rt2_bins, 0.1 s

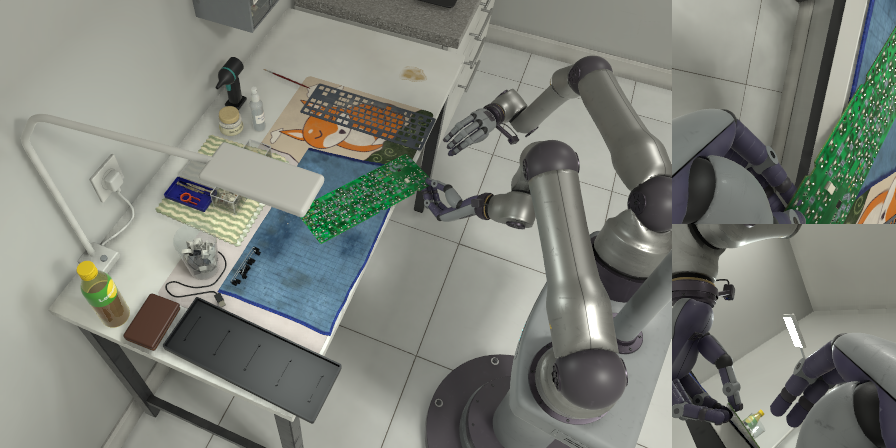R 489 -322 13, 41 82 -40, -16 50 85, 33, tips 16 26 137, 25 76 138, 5 76 138, -14 78 134. L 494 -187 2, 92 -39 5, -24 -44 87, 1, tips 18 -43 136, 23 -62 138, 5 -59 136, -12 -57 134. Camera 177 759 1193, 31 -49 -81, -85 -53 0

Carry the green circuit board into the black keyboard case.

0 128 129 127 128 128 128 173 128 128 128 128 128 128 128 128 128 128 128 128 122 137 127 128 129 115 254 127 130 129 128 128 128 128 128 128 128 129 128
